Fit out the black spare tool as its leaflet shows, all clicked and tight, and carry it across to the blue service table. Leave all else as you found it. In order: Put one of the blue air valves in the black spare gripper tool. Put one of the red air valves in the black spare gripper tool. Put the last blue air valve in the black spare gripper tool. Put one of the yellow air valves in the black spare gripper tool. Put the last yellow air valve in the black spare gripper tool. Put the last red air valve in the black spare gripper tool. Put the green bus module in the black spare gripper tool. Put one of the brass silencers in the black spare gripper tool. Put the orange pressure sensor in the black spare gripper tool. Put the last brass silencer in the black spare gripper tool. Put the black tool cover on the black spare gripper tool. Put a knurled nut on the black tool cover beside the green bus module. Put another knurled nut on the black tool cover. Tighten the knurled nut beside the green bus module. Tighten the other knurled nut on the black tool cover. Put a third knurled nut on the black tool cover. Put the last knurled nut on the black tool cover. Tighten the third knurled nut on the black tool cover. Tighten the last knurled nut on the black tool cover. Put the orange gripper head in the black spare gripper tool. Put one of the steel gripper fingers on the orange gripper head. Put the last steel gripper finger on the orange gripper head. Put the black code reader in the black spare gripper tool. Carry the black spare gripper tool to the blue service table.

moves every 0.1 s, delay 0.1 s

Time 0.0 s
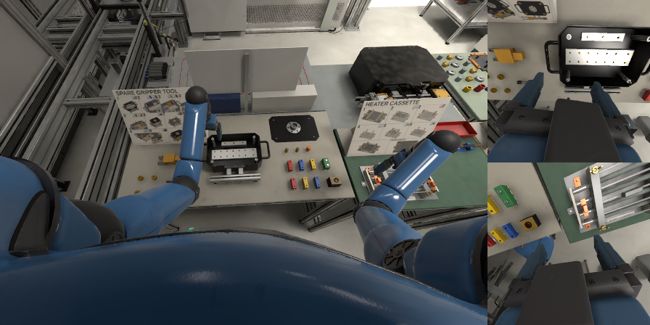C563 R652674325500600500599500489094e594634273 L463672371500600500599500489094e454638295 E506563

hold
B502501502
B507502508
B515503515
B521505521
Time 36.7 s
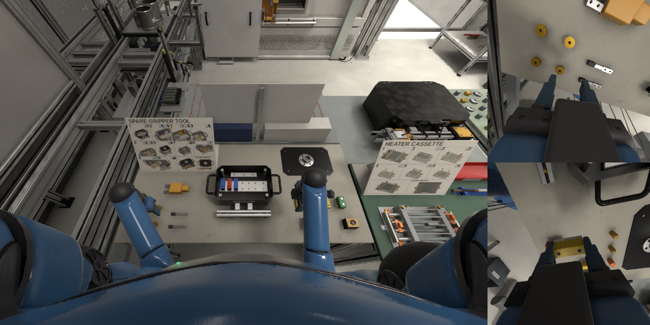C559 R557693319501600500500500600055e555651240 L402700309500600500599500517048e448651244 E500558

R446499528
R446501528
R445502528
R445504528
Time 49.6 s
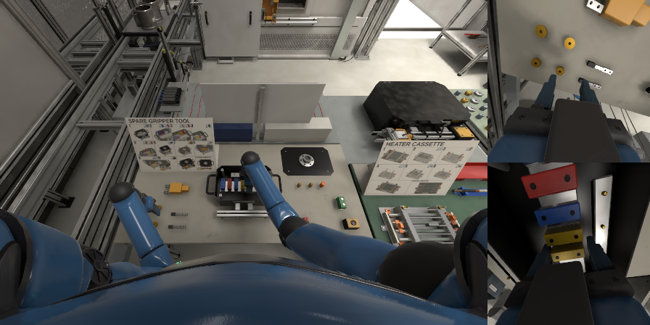C559 R509714349500600500500500600068e541644276 L402700309500600500599500517048e448651244 E500558

hold
hold
hold
hold
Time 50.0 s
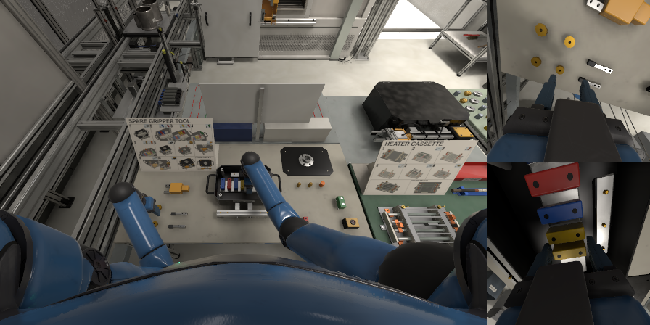C559 R509714349500600500500500600068e541644277 L402699309500600500599500517048e448651245 E500558

R501488499
R503475497500500500510
R510467492
R520466486
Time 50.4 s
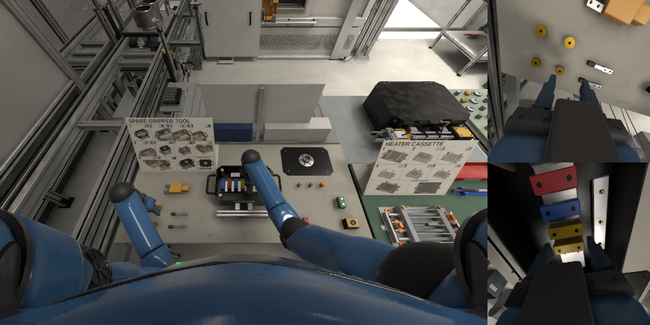C559 R510706349500600500500500600068e542645274 L402700309500600500599500517048e448651244 E500558

R534477477
R545489468
R550497464
R551500464
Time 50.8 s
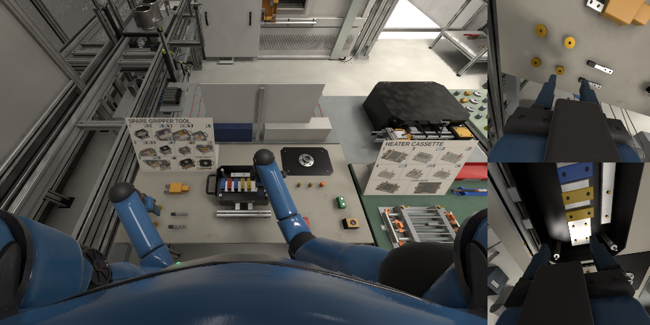C559 R523698339500600500500500600078e549649264 L402700309500600500599500517048e448651244 E500558

R551501464
R551501464
R551503464
R550505464
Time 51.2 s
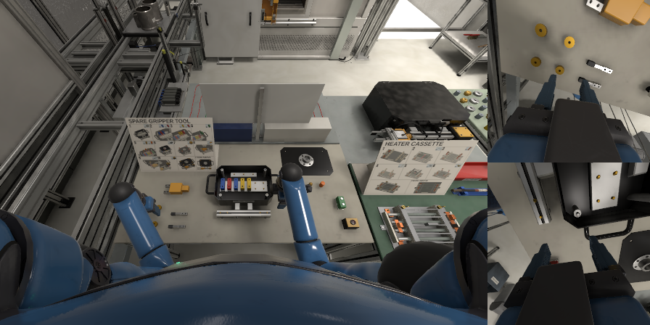C559 R545698324499600500500500600078e555651245 L402700309500600500599500517048e448651244 E500558

R548508466
R544512469
R537516474
R528519480500501499500
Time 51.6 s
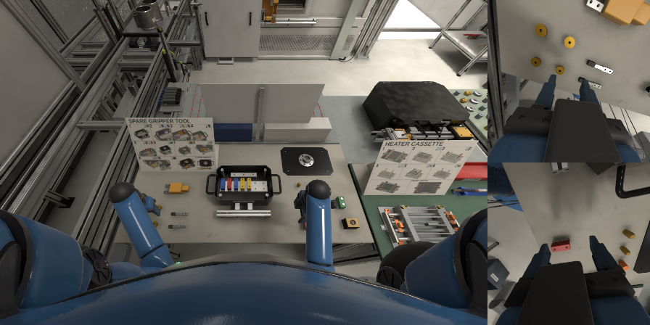C559 R566701309499600500500500600078e553650230 L402700309500600500599500517048e448651244 E500558

R518521487
R510520493
R504512498
R501504499
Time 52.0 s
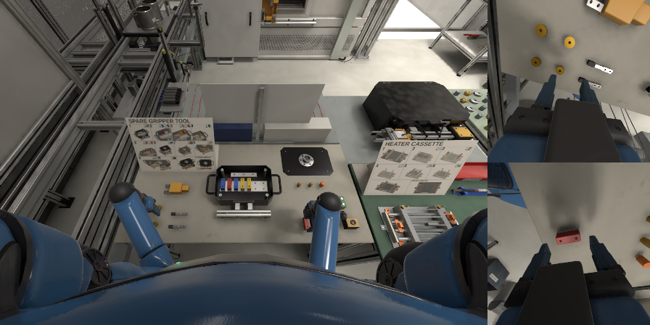C559 R575710303500600500501500600078e550649227 L402700309500600500599500517048e448651244 E500558

hold
hold
R500510500
R500521500
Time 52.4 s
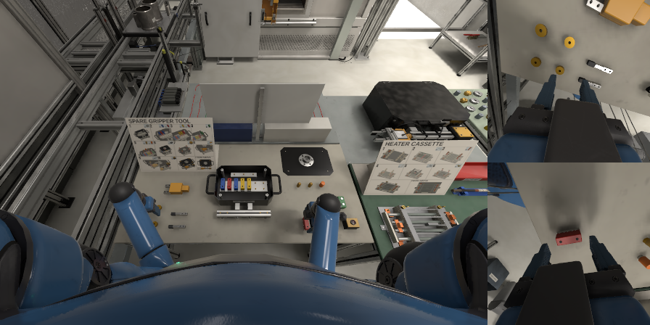C559 R575711303500600500501500600078e550649226 L402700309500600500599500517048e448651244 E500558

R500523500
R500520500500499500500
R500512500
R500504500500500500500
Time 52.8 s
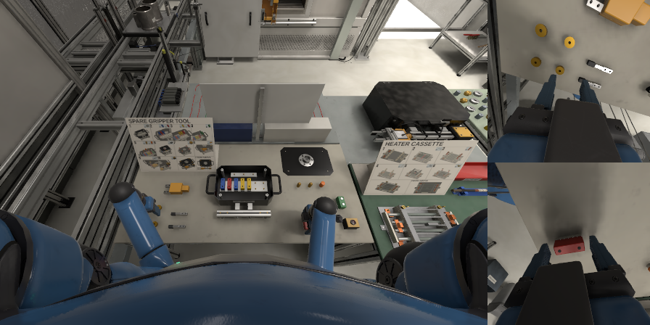C559 R575720302500600500501500600078e550649227 L402700309500600500599500517048e448651244 E500558

hold
R500500499500500500464
hold
hold
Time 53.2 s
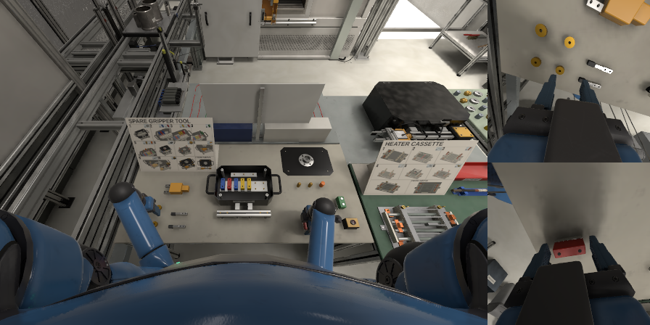C559 R575721302500600500500500600078e550649228 L402700309500600500599500517048e448651244 E500558

hold
hold
hold
hold
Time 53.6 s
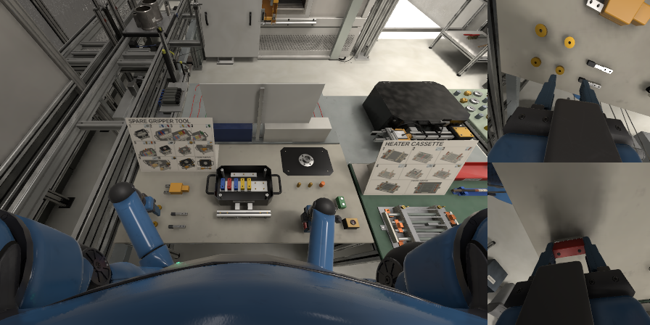C559 R575721302500600500500500600055e550649227 L402700309500600500599500517048e448651244 E500558

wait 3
R499487501
R497474502
R492464506
R486458512
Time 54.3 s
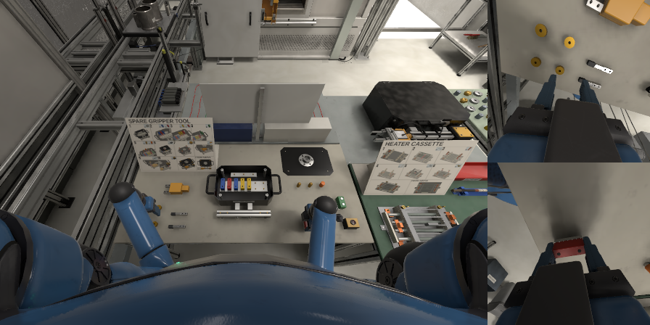C559 R574715303500600500500500600055e550649227 L402700309500600500599500517048e448651244 E500558

R476458521
R466463528
R459473534
R455482537
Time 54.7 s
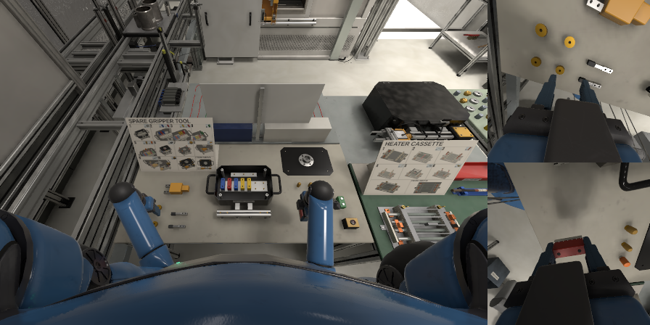C559 R564698311501600500500500600055e554650233 L402700309500600500599500517048e448651245 E500558

R452490539
R451496539
R451499539
R451500539
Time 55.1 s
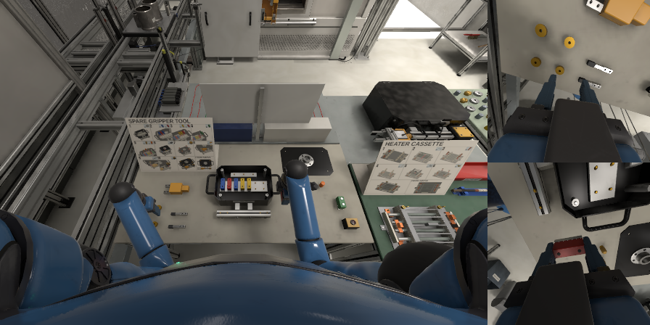C559 R544693328501600500500500600055e554651250 L402700309500600500599500517048e448651244 E500558

R453505538
R457512535
R467520527
R477526518
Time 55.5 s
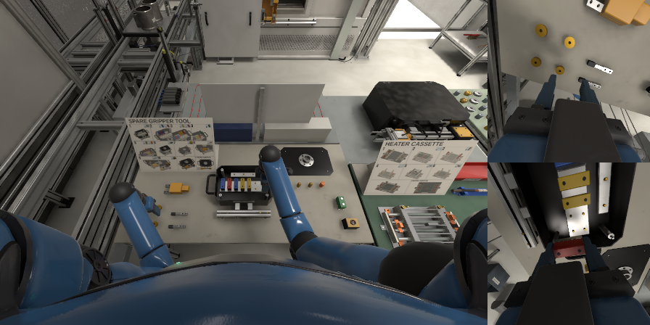C559 R524696344501600499500501600055e548647269 L402700309500600500599500517048e448651244 E500558

R488526509
R495521503
R499512501
hold
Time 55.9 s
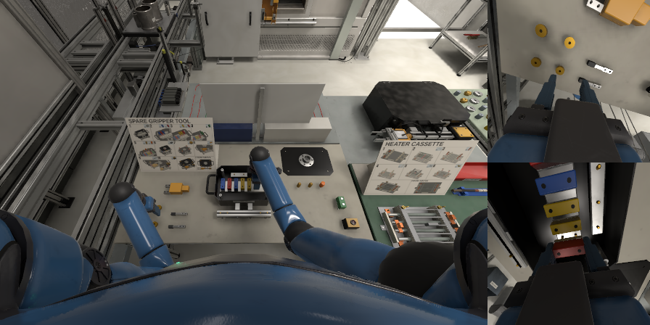C559 R517706349500600500500500600055e545645274 L402700309500600500599500517048e448651244 E500558

R500500500
hold
R500501500
R500504500
R500508500
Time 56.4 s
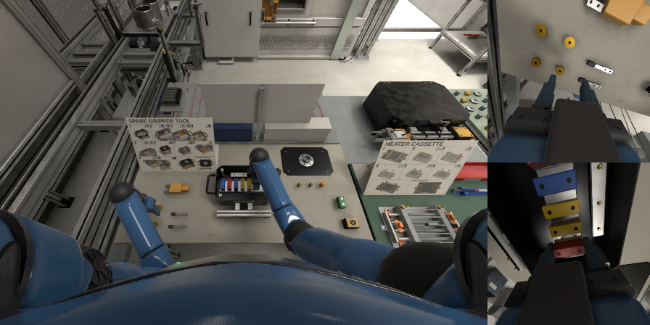C559 R517707349500600500500500600055e545645274 L402700309500600500599500517048e448651244 E500558

R500509500
R500507500
R500506500
R500506500
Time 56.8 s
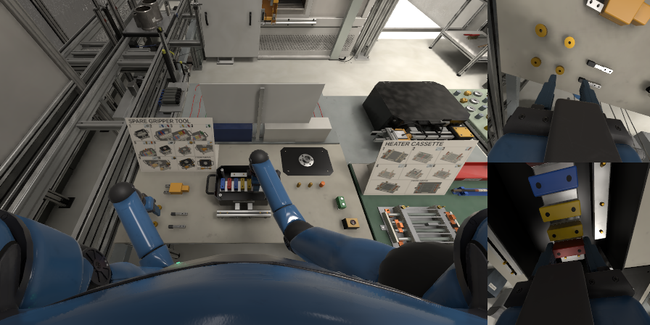C559 R517711349500600500500500600055e544645274 L402700309500600500599500517048e448651244 E500558

R500507500
R500510500
R500513500
R500516500
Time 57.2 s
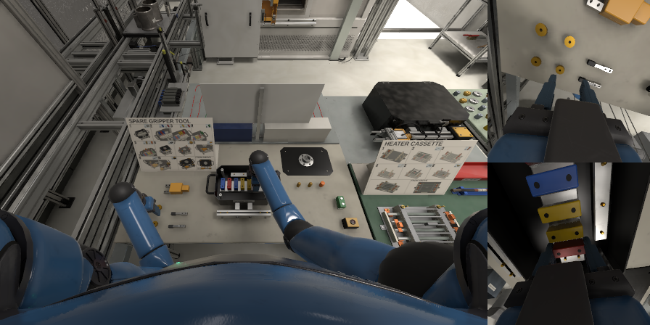C558 R517712350500600500500500600055e544645276 L402700310500600500599500517048e448651245 E500558

R500516500
hold
hold
R500511500500500500513
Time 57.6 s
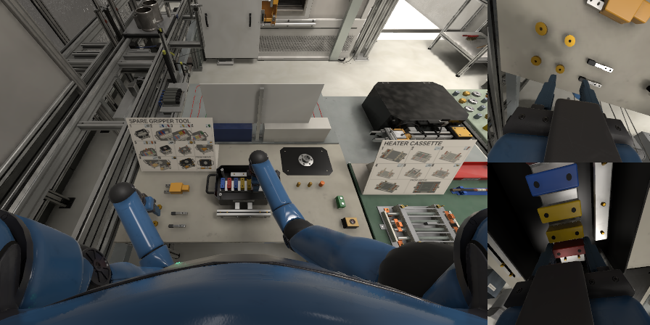C558 R517712351500600500500500600055e544645277 L402700310500600500599500517048e448651246 E500558

R500507500
R499506500
R499505500
hold
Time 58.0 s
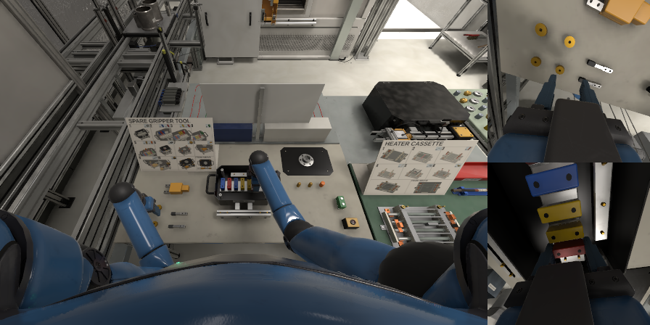C559 R517713349500600500500500600068e544645275 L402700309500600500599500517048e448651244 E500558

hold
hold
hold
hold
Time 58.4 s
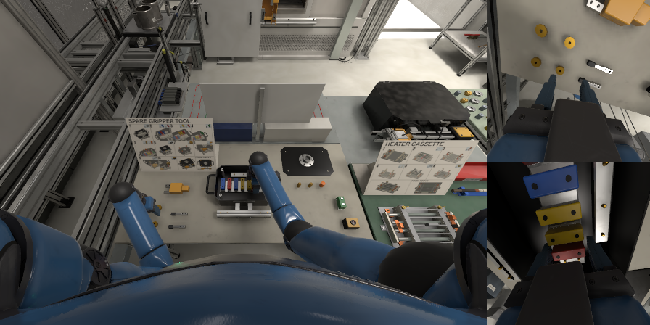C559 R517713349500600500500500600068e544645275 L402699309500600500599500517048e448651244 E500558

hold
hold
hold
R501489499
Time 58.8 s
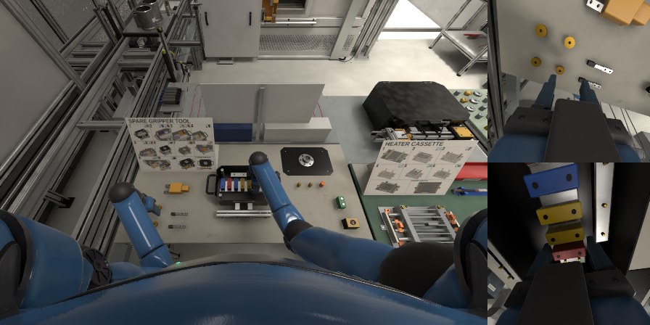C559 R517714349500600500500500600068e544645274 L402700309500600500599500517048e448651244 E500558

R504476499500500500510
R513468497
R524467495
R539477492
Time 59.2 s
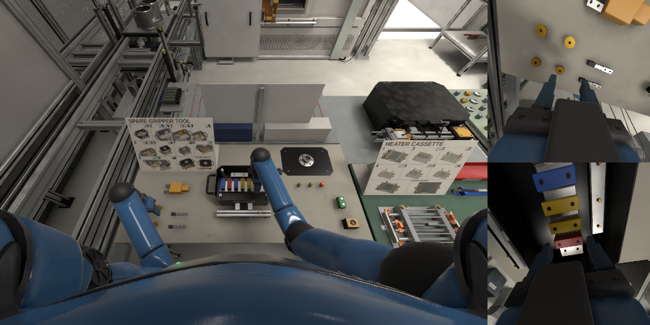C559 R520705349500600500500500600068e546646273 L402700309500600500599500517048e448651244 E500558

R553489489
R559497488
R560500487
R560501487
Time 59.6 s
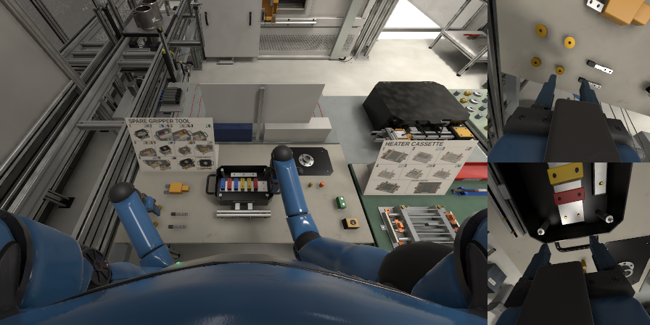C559 R540698345500600500500500600078e552648266 L402700309500600500599500517048e448651244 E500558

R560501487
R560500488
R560501488
R561501488
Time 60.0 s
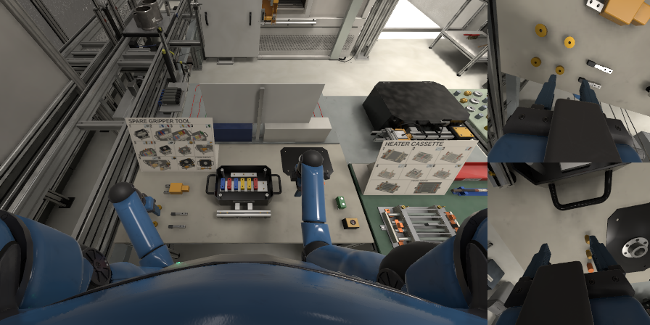C559 R567698339500600500500500600078e557650260 L402700309500600500599500517048e448651244 E500558

R561502487
R560503488
R560504488
R557507488
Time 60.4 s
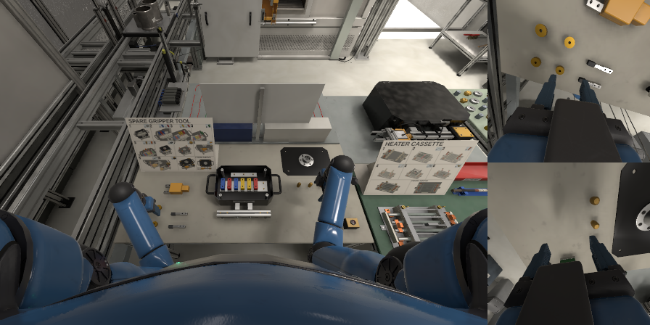C559 R596699333499600500500500600078e564649261 L402700309500600500599500517048e448651244 E500558

R552510490
R544512491
R535515493
R523517495
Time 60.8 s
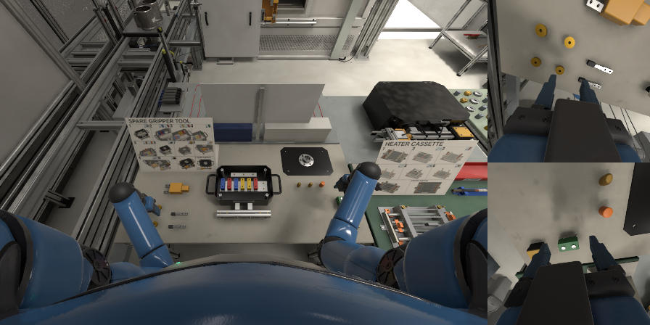C559 R615702329500600500500500600078e569648263 L402700309500600500599500517048e448651244 E500558

R513517498
R505511499
R501503499500500500500
hold
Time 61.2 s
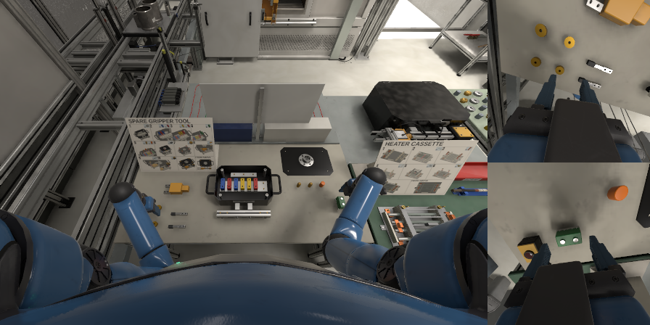C559 R622709327500600500500500600078e572647265 L402700309500600500599500517048e448651244 E500558

hold
R500511500
R500522501
R500525501
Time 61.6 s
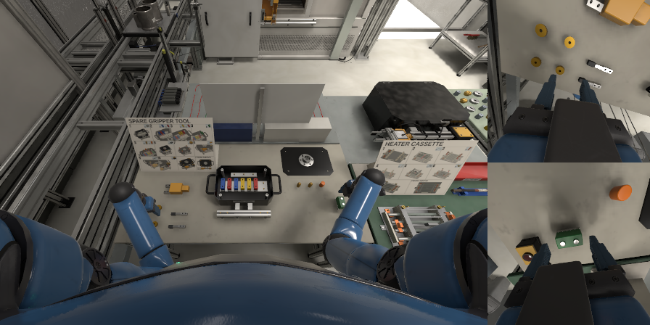C559 R622713327500600500500500600078e572647265 L402700309500600500599500517048e448651244 E500558

R501522500
R500513499
R500504499
hold
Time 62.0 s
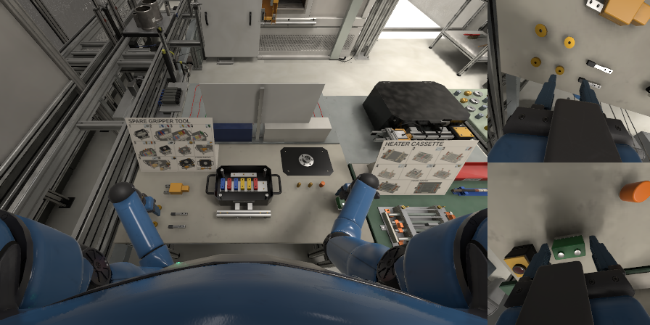C559 R622720327500600500500500600078e573647266 L402700309500600500599500517048e448651244 E500558

R500499500500500500464
hold
R500500500
hold
